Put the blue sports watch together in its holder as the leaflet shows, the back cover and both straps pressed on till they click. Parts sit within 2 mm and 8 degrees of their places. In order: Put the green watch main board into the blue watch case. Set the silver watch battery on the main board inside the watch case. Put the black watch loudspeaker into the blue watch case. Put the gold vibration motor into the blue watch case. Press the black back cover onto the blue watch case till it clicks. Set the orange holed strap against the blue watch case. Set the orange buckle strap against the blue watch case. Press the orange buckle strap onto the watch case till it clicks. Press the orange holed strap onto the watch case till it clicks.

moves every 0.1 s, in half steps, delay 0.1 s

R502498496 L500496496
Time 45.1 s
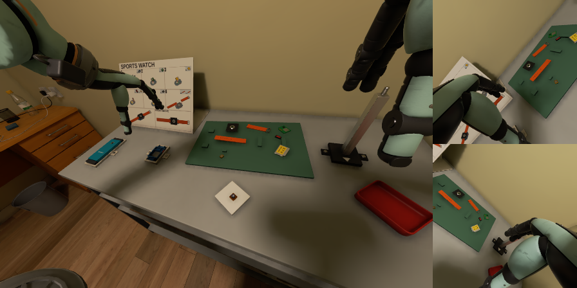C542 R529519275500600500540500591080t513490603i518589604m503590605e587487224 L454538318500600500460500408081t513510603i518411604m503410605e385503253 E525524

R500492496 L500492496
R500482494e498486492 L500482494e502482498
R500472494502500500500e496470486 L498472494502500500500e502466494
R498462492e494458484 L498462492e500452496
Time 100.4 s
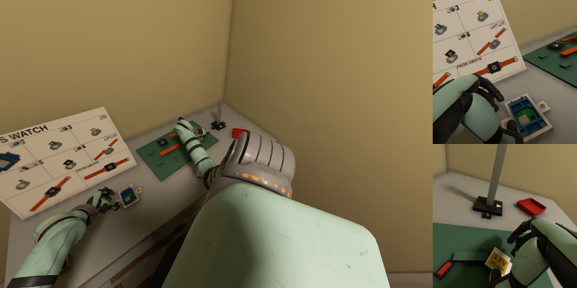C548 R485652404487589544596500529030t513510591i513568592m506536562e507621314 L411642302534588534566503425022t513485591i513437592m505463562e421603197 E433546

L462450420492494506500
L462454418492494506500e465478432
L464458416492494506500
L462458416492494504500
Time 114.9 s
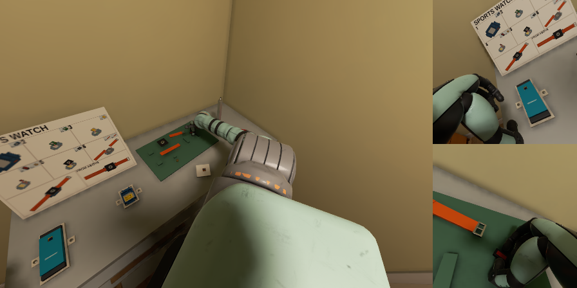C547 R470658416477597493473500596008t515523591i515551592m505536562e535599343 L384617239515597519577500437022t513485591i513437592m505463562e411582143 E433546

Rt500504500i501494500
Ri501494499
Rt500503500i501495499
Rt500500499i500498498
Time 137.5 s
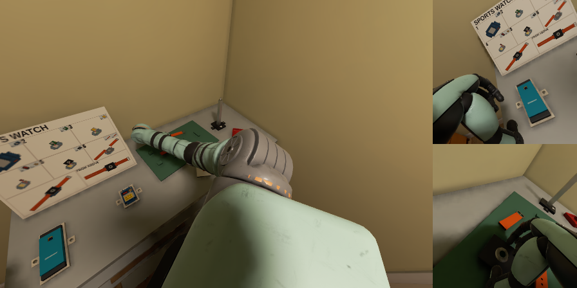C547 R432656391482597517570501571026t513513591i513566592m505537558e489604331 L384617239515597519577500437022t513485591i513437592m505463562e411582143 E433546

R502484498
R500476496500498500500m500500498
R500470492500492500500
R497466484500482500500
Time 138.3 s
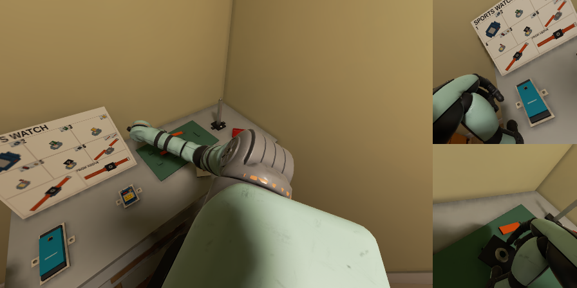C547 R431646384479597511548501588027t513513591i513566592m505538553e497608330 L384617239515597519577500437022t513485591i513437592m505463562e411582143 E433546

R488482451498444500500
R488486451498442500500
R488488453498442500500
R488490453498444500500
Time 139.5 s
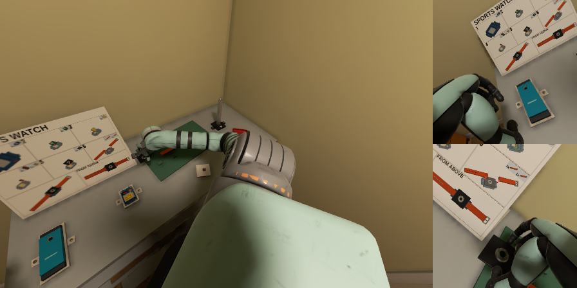C547 R423640350486598484428501570027t513513591i513566592m505538553e521601343 L384617239515597519577500437022t513485591i513437592m505463562e411582143 E433546

R486496453500444500500
R484498451500442500500
R484498453500442500500
R486498453498444500500
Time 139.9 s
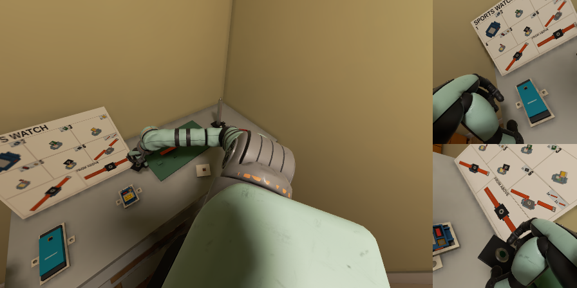C547 R421641339495598481406501533027t513513591i513566592m505538553e520597346 L384617239515597519577500437022t513485591i513437592m505463562e411582143 E433546

R486500453500444500500
R484502451500444500500
R484504449500444500500
R486506449500444500500
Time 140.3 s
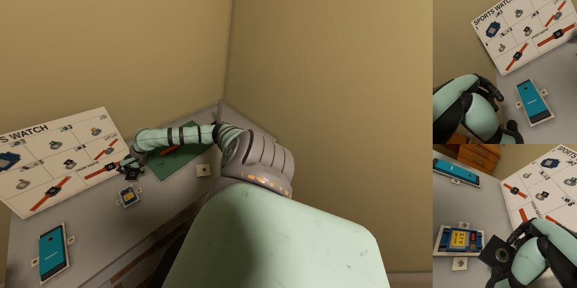C547 R418642328504598480400502491027t513513591i513566592m505538553e513594348 L384617239515597519577500437022t513485591i513437592m505463562e411582143 E433546

R488510451500444500500
R488514455500448500500
R488520458500454500500
R492526466502464500500
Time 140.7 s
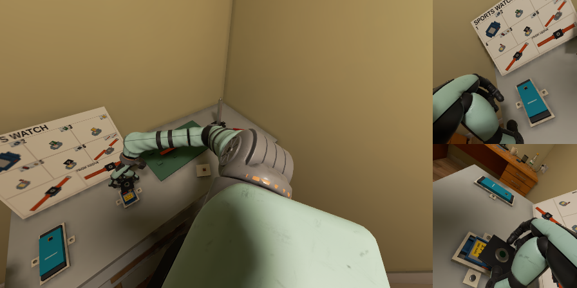C547 R416645318511598483412502452027t513513591i513566592m505538553e504595345 L384617239515597519577500437022t513485591i513437592m505463562e411582143 E433546

R495528474502474500500
R497522484500484500500
R500516494
hold
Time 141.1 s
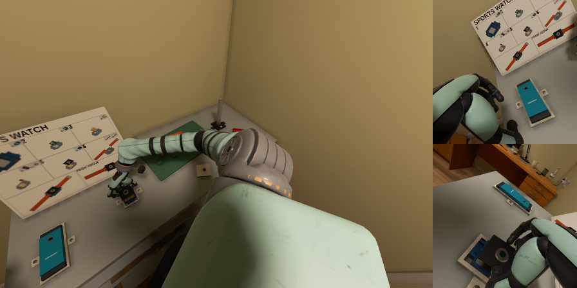C547 R415651314514598486422502437027t513513591i513566592m505538553e497597341 L384617239515597519577500437022t513485591i513437592m505463562e411582143 E433546

R504500500
hold
hold
R500504500496500498500
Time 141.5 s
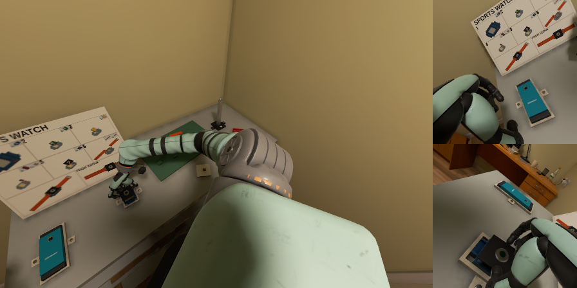C547 R415652314514598486422502438027t513513591i513566592m505538553e497598341 L384617239515597519577500437022t513485591i513437592m505463562e411582143 E433546

R500510500494500494500
R502510500
R502508500
R502504500
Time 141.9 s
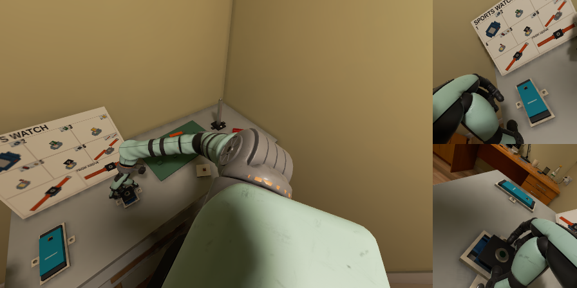C547 R415654314517597483422503437027t513513591i513566592m505538553e496599340 L384617239515597519577500437022t513485591i513437592m505463562e411582143 E433546

R502500500
R502500500
R502502498
hold
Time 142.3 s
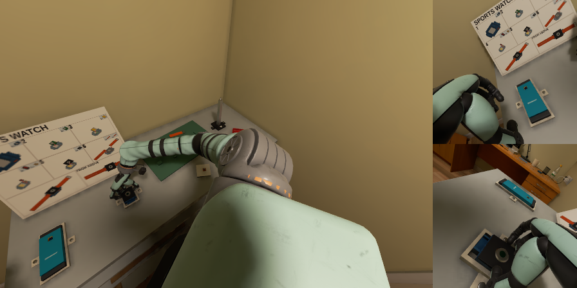C547 R415655314517597483422503438027t513513591i513566592m505538553e496599339 L384617239515597519577500437022t513485591i513437592m505463562e411582143 E433546

R502500496498500500500
R502500496494500498500
R502500498492500498500
hold
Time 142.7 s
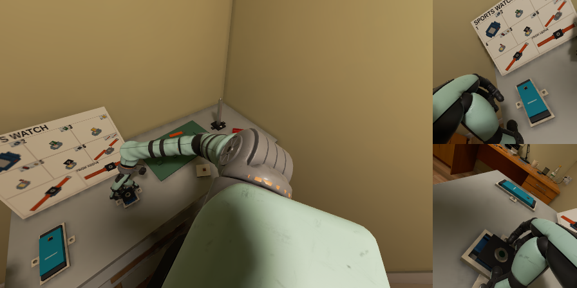C547 R415656313517597481422501438027t513512591i513566591m505538553e495599339 L384617239515597519577500437022t513485591i513437592m505463562e411582143 E433546

R504500498498500500500
hold
hold
R502502498t501512497i502488497
R502506498t502519494i503482494m500500501
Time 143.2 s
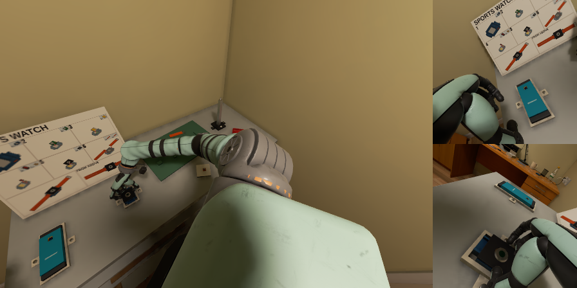C547 R415656313517596479422500438027t513512591i513566591m505538553e495600339 L384617239515597519577500437022t513485591i513437592m505463562e411582143 E433546

R504510498t501521494i503481493
R504514498i503480493m501500500
R504518498
R504522498t502520494m500500499
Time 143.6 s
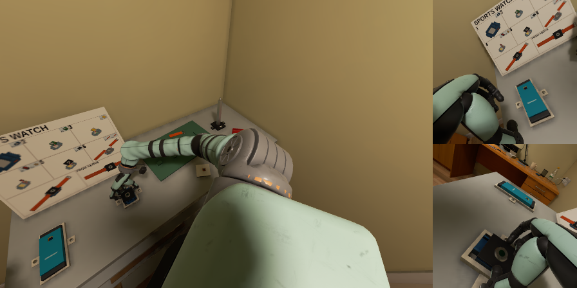C547 R414656314517596479422500438026t513513591i514567591m506538554e494600338 L384617239515597519577500437022t513485591i513437592m505463562e410582143 E433546

R504524498
R504524496
R504524496
hold
R504516496
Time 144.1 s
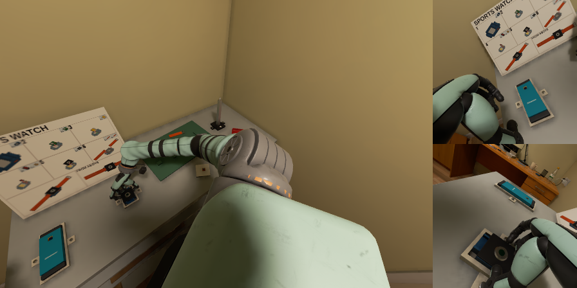C547 R413656314516596479422500438026t514513590i515567591m505538553e493600338 L383617239515597519577500437022t513485591i513437592m505463562e410582144 E433546

R504510496
R504504496
R504500496
R504500496
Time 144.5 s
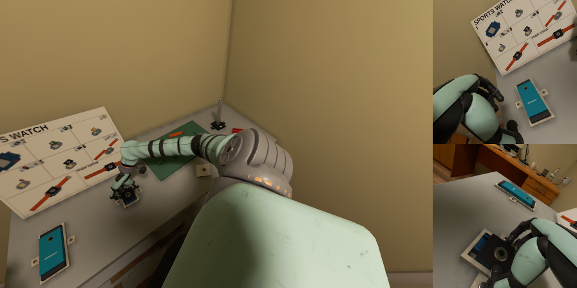C547 R414656314517596479422500437026t514513591i514566591m505538553e494600338 L384617239515597519577500437022t513485591i513437592m505463562e411582143 E433546

R504498496
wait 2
R504498496
R504496496
R504492496
hold
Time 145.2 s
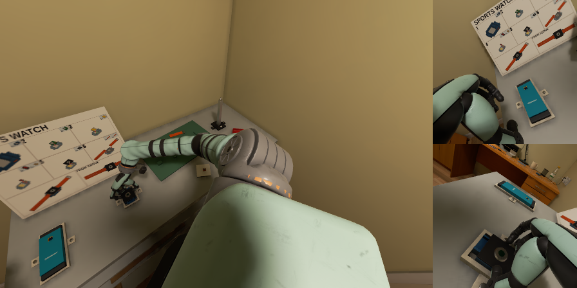C547 R415656313517596479422500438026t513513592i514566592m505538553e495600338 L384617239515597519577500437022t513485591i513437592m505463562e411582143 E433546

R502494496
hold
hold
hold
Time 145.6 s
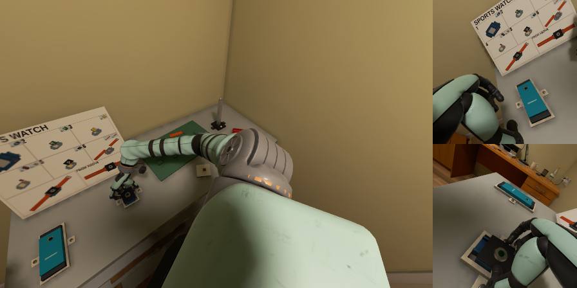C547 R415655313517596479422500438026t513513592i514566592m505538553e495599339 L384617239515597519577500437022t513485591i513437592m505463562e411582143 E433546

R502502498t501511497i501489497
R502506498t500500499i500499500
Rt499499500i500501500
R504500498t500498500i500502500
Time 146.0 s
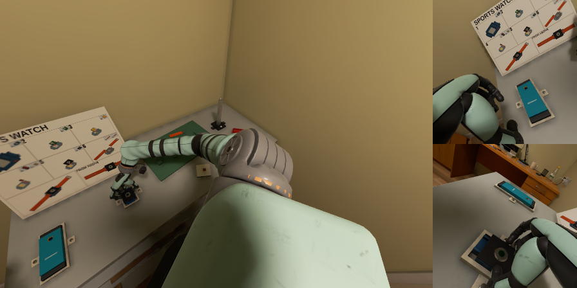C547 R415656313517596479422500438026t513513592i513566592m505538553e495600338 L384617239515597519577500437022t513485591i513437592m505463562e411582143 E433546

Rt500497501i500503500
Rt500497501i500503500
hold
Rm500499503
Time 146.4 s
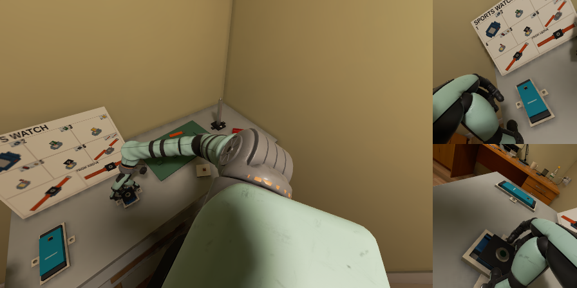C547 R415656313517596479422500438031t512510592i513569592m505538553e495600338 L384617239515597519577500437022t513485591i513437592m505463562e411582143 E433546

R502490498t500499499m500500505
R502482500m500500505
R502474502500502500500i499500500m500500505
R506466508500506500500m500499504
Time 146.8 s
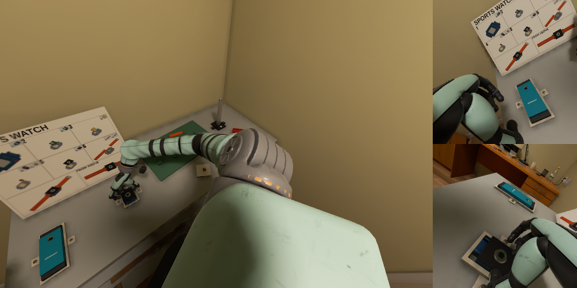C547 R415654313517596479422500438032t513509592i513570592m505537558e496599339 L384617239515597519577500437022t513485591i513437592m505463562e411582143 E433546

R519458529500518500500m500499503
R530454551498530498500m500500502
R541460570496542498500
R550470586496552500500e583480526
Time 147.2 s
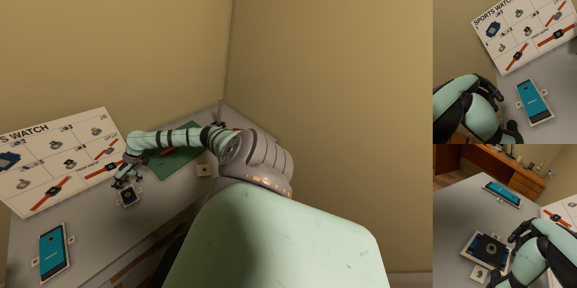C547 R419645322514596476412501452032t513509591i513570592m505537562e503595345 L384617239515597519577500437022t513485591i513437592m505463562e411582143 E433546

R554480592498556500500e585482518
R554486592498554498500
R554492590496554500500
R554496590498556500500
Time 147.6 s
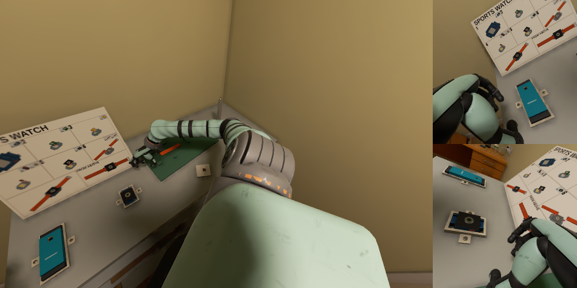C547 R429642342503595470400501492032t513509591i513570592m505537562e520590350 L384617239515597519577500437022t513485591i513437592m505463562e411582143 E433546

R552500590498556500500
R552504590498554500500
R554508588498554500500
R554512586498554502500
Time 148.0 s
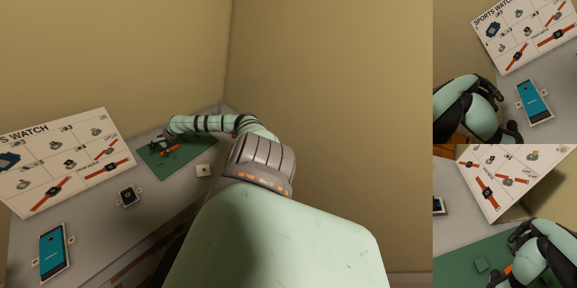C547 R439643363490594469406501533032t513509591i513570592m505537562e534585352 L384617239515597519577500437022t513485591i513437592m505463562e411582143 E433546

R548522580500550502500
R541530570500544500500
R530536551500532500500
R519538529502520500500
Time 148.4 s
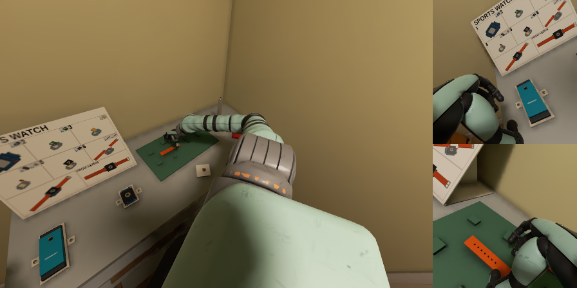C547 R448648380479594473423501564032t513509591i513570592m505537562e540584351 L384617239515597519577500437022t513485591i513437592m505463562e411582143 E433546

R511530514502512500500
R504518504
R502508498
hold
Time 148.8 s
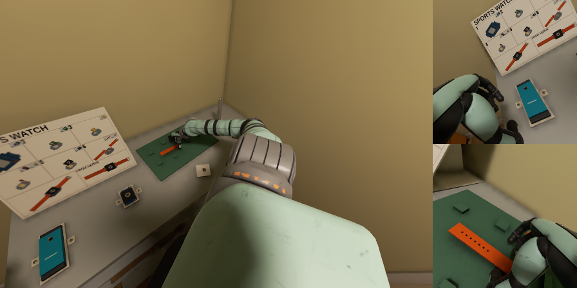C547 R450655383476594475428500570032t513509591i513570592m505537562e540588349 L384617239515597519577500437022t513485591i513437592m505463562e411582143 E433546

hold
R500496498
hold
hold
R500496496
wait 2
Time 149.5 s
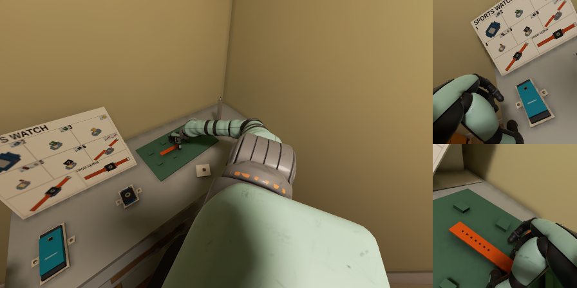C547 R450655383477594475428500570032t513509591i513570592m505537562e540589348 L384617239515597519577500437022t513485591i513437592m505463562e411582143 E433546

R500496498
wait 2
R502500500t501505499i501495500
R502504500500500502500
R500504500
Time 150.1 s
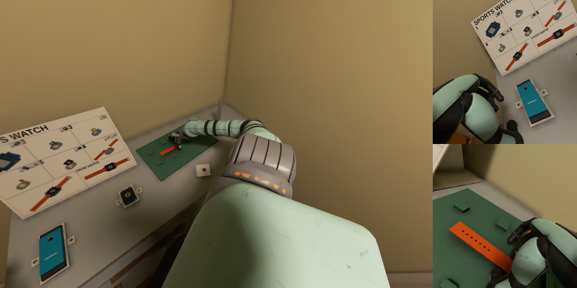C547 R449655383476594475428500570028t513511591i513567592m505537562e539589348 L384617239515597519577500437022t513485591i513437592m505463562e411582143 E433546

R500502498t500505500i500495500
R502502498i500495500
R502502498i500495500
Ri501495500
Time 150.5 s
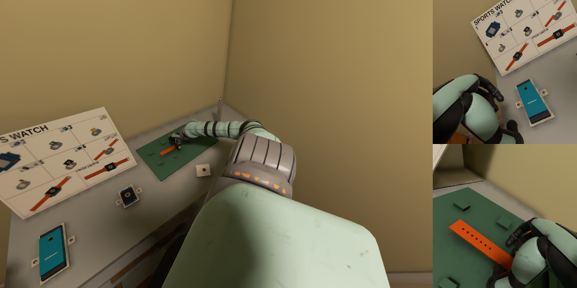C547 R449657383476594475428500570020t513516591i514562592m505537562e539590348 L384617239515597519577500437022t513485591i513437592m505463562e411582143 E433546

R500500498t501501500i501495500
Rt501502500i501495500
R502498498t501504500i501495500
Rt500504500i500495500
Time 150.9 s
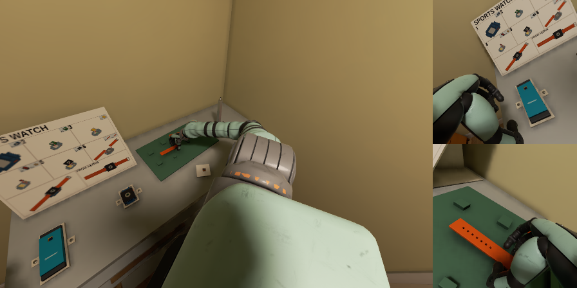C547 R449657383476594475428500570015t514518591i515556592m505537562e539590348 L384617239515597519577500437022t513485591i513437592m505463562e411582143 E433546

Rt500504500i500495500
Rt500504500i500495500
Rt500500499i500499499
Rt500502498i501497498m500500499
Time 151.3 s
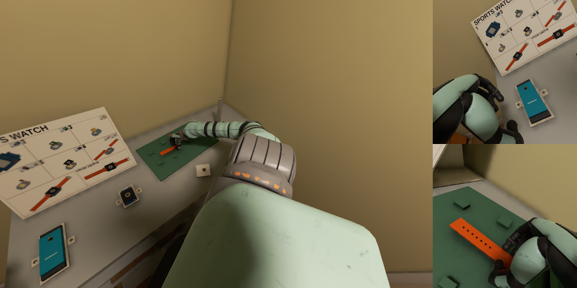C547 R449657384476594475428500570010t514521591i515552593m505537562e539590348 L384617239515597519577500437022t513485591i513437592m505463562e411582143 E433546

Rt500503498i501496497m500500497
Rt501504498i501495498
Rt500505498m500500497
R500494498i501493497m500500497
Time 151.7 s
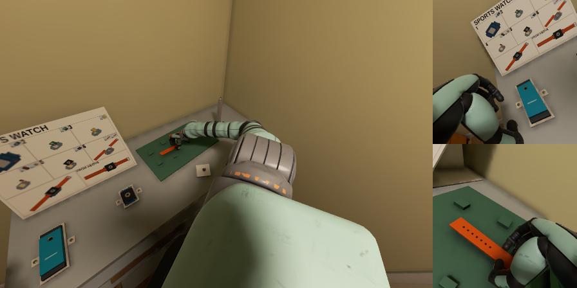C547 R449657383476594475428500570010t515522591i515552592m505537559e539590348 L384617239515597519577500437022t513485591i513437592m505463562e411582143 E433546

R500492498t500505498
R500490498
R502486498t500505497i501492496m500500498
R502476496500498500500
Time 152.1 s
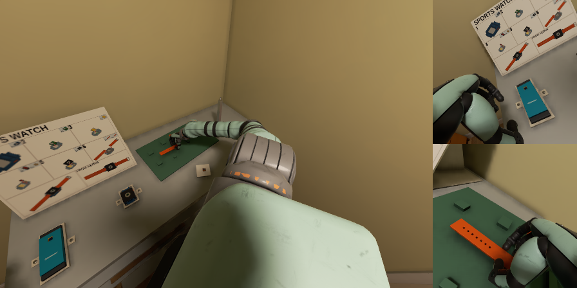C547 R449656383476594475428500570009t515522591i515552592m505537557e539590348 L384617239515597519577500437022t513485591i513437592m505463562e411582143 E433546

R498468490500496500500
R489460470500486498500m500500498
R482452449500474494500
R470454421498460492500e491482512
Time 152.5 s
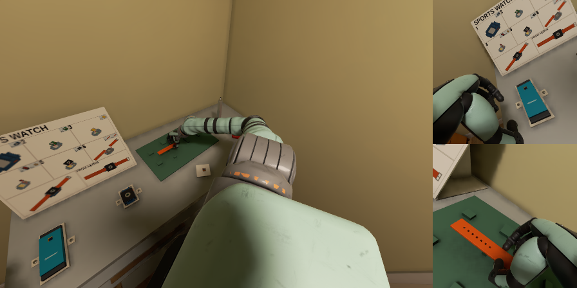C547 R448649379479594474423501564009t515522591i515552592m505537554e540586350 L384617239515597519577500437022t513485591i513437592m505463562e411582143 E433546

R459462398500448490500m500501499
R455472384500442490500
R455480382500442490500
R457486382502442490500
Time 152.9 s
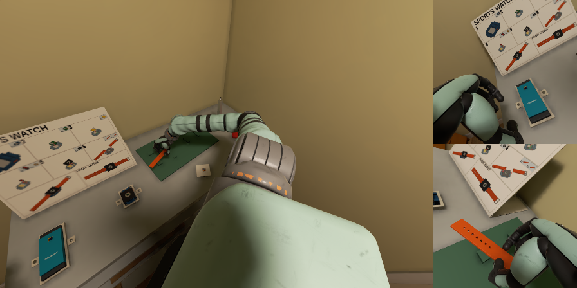C547 R441643357497595470405507531010t515522591i515552592m505538553e536583352 L384617239515597519577500437022t513485591i513437592m505463562e411582143 E433546

R454490380504440490500
R454494380506440490500
R456496380506440492500
R456502380506440492500
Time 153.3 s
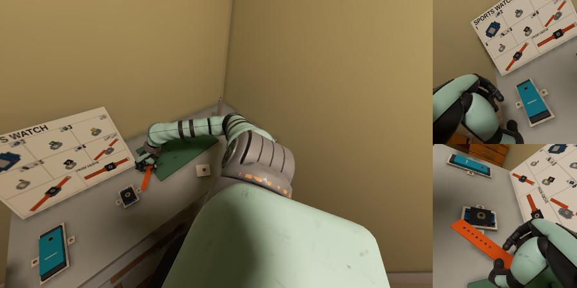C547 R433642331517596477402514487010t515522591i515552592m505538553e522586353 L384617239515597519577500437022t513485591i513437592m505463562e411582143 E433546

R457508382508442494500
R461516392508448496500
R468524405508456496500
R479532431506466496500
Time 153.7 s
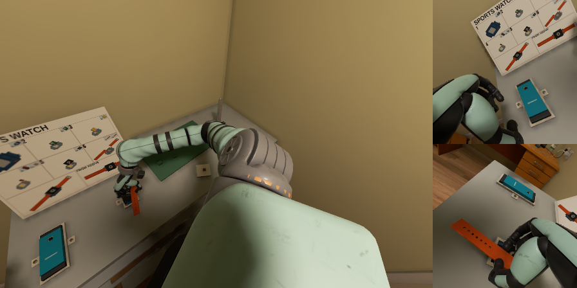C547 R425645307528596492416521450010t515522591i515552592m505538553e503592347 L384617239515597519577500437022t513485591i513437592m505463562e411582143 E433546

R488534457502478498500e464528466
R493528478500490500500
R500518492
R502508498500500502500
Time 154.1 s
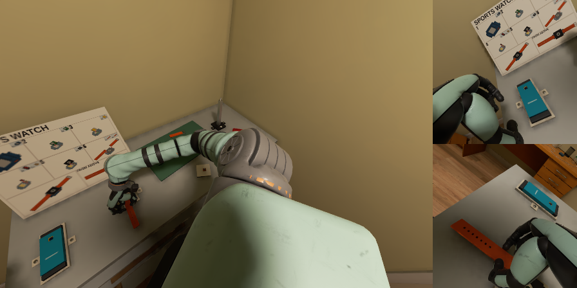C547 R423653299530595499424523439010t515522591i515552592m505538553e494597340 L384617239515597519577500437022t513485591i513437592m505463562e411582143 E433546

hold
R502498500
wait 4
R502498502
hold
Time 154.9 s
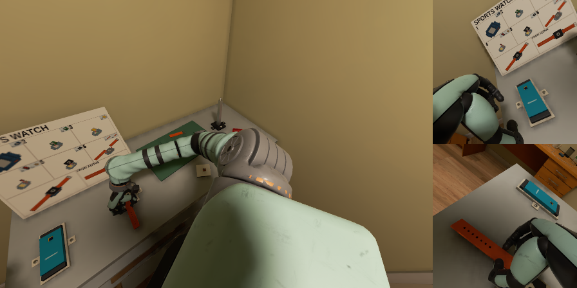C547 R423653299530596499424523439010t515522591i515552592m505538553e494598340 L384617239515597519577500437022t513485591i513437592m505463562e411582143 E433546

hold
hold
R512500505496494494500
R519504513492490490500
R514506509494494492500
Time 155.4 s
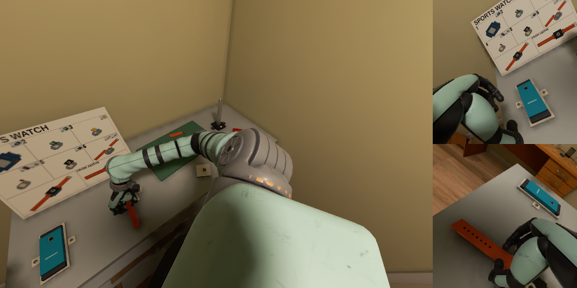C547 R424654300531595498426523437010t515522591i515552592m505538553e494598340 L384617239515597519577500437022t513485591i513437592m505463562e411582143 E433546

R506506504
R502504500
R502502498
R502502500
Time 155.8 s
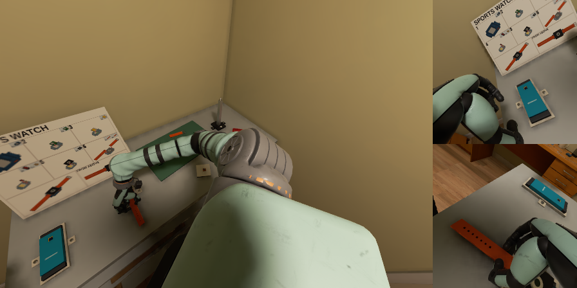C547 R425656301535594496428524435010t515522591i515552592m505538553e494598340 L384617239515597519577500437022t513485591i513437592m505463562e411582143 E433546

R502502500
R500502498
R496500496498500502500
R498498498493500514500
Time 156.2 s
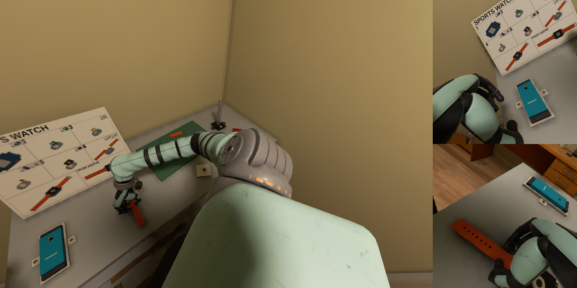C547 R425657301535594496428524435010t515522591i515552592m505538553e494598339 L384617239515597519577500437022t513485591i513437592m505463562e411582143 E433546

R502500500485500525500
R506500502485500527500
R506500502489500523500t498505497
R504500502495500512500
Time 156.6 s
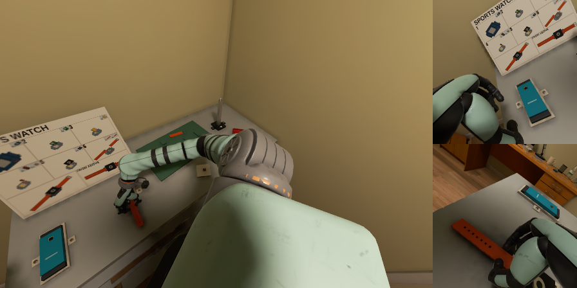C547 R424657300521597488426508433010t515522591i515552592m505538553e501602339 L384617239515597519577500437022t513485591i513437592m505463562e411582143 E433546

R502498500498500504500
R500498498t499503497i501494497
Rt499502498i501496498
Rm500499502
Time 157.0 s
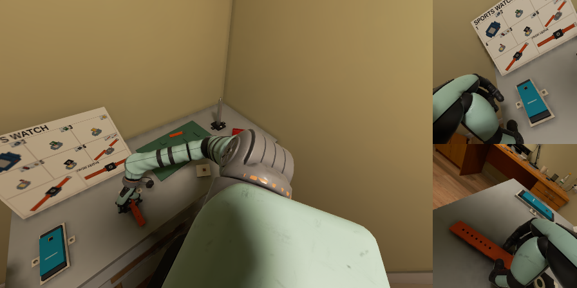C547 R424658301516598485426502433010t514523591i515552592m505538553e503603339 L384617239515597519577500437022t513485591i513437592m505463562e411582143 E433546

Ri501495498
R502496498
R502496496m500500501
Rm500500501
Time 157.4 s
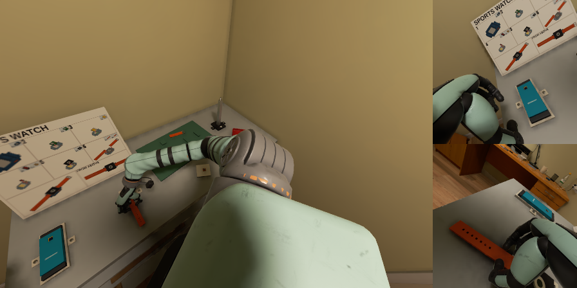C547 R424658301516598485426502433009t514522591i515552592m505537555e503603339 L384617239515597519577500437022t513485591i513437592m505463562e411582143 E433546

Rt499502498
hold
hold
Rt500501499i501498499
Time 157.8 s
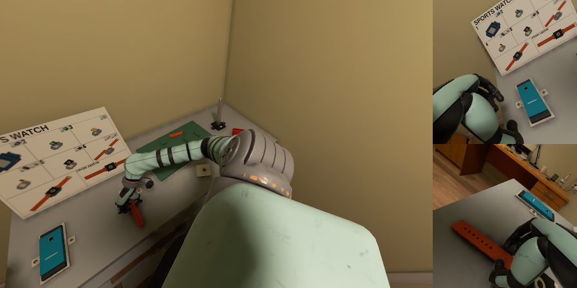C547 R424657300516598485426502433010t514522591i515552592m505537556e503603339 L384617239515597519577500437022t513485591i513437592m505463562e411582143 E433546

Rt500500501i500499500
Rt500499500i500501500
Rt500498500i500502500
Rt500497500i500504500
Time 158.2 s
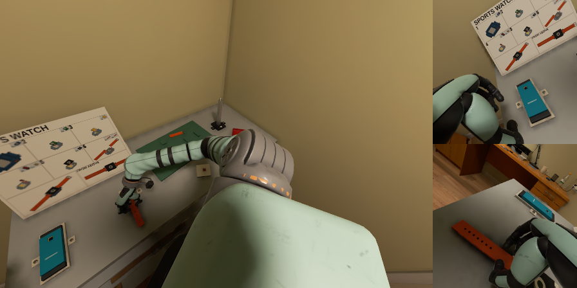C547 R424657300516598485426502433010t514522592i515552592m505537556e503603339 L384617239515597519577500437022t513485591i513437592m505463562e411582143 E433546

Rt500493500i499509500m500500503
Rt500496499i499508499m500500505
Ri499505499m500500505
hold
